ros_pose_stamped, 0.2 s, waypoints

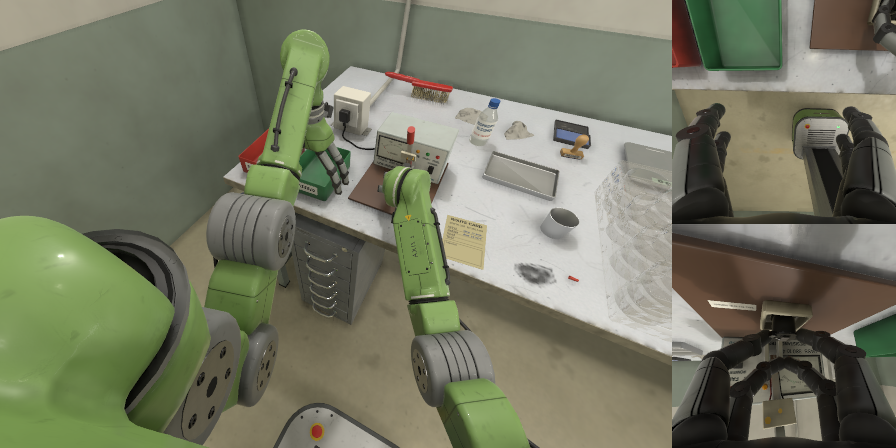R 710 158 59, 74 22 -64, -27 96 2, 25, tips 18 -20 146, 18 21 147, -18 5 145, -18 -5 145. L 545 328 151, 0 0 -100, 0 -100 0, 126, tips 18 74 147, 18 -74 147, -18 -74 147, -18 74 147. Camera 102 37 607, 56 29 -77, 46 -89 0
right_pose: {position: {x: 0.7095, y: 0.1578, z: 0.0587}, orientation: {x: -0.117, y: 0.898, z: 0.067, w: 0.418}}
right_gripper: {position: 0.0247}
right_thumb: {thumb_x: 0.0184, thumb_y: -0.0197, thumb_z: 0.1463}
right_index: {index_x: 0.0184, index_y: 0.0210, index_z: 0.1466}
right_middle: {middle_x: -0.0184, middle_y: 0.0055, middle_z: 0.1454}
right_ring: {ring_x: -0.0184, ring_y: -0.0055, ring_z: 0.1454}
left_pose: {position: {x: 0.5452, y: 0.3276, z: 0.1506}, orientation: {x: 1.000, y: 0.000, z: -0.001, w: 0.000}}
left_gripper: {position: 0.1261}
left_thumb: {thumb_x: 0.0184, thumb_y: 0.0740, thumb_z: 0.1466}
left_index: {index_x: 0.0184, index_y: -0.0741, index_z: 0.1465}
left_middle: {middle_x: -0.0184, middle_y: -0.0741, middle_z: 0.1465}
left_ring: {ring_x: -0.0184, ring_y: 0.0741, ring_z: 0.1465}

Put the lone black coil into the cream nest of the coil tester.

right_pose: {position: {x: 0.7095, y: 0.1576, z: 0.0588}, orientation: {x: -0.117, y: 0.898, z: 0.067, w: 0.418}}
right_gripper: {position: 0.0112}
right_thumb: {thumb_x: 0.0184, thumb_y: -0.0110, thumb_z: 0.1434}
right_index: {index_x: 0.0184, index_y: 0.0077, index_z: 0.1427}
right_middle: {middle_x: -0.0184, middle_y: -0.0050, middle_z: 0.1405}
right_ring: {ring_x: -0.0184, ring_y: 0.0050, ring_z: 0.1405}
left_pose: {position: {x: 0.5457, y: 0.3274, z: 0.1506}, orientation: {x: 1.000, y: 0.000, z: -0.001, w: -0.001}}
